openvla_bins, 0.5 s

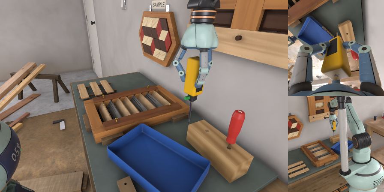R 146 -49 479, -1 91 42, 89 20 -42, 41, tips 0 -27 146, 23 14 145, -27 17 146. Base. Camera 1207, 0 -88 -47

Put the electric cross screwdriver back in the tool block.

172 137 123 128 145 137 47 128 128 128 128 128 128 128 128 128 128 128 128
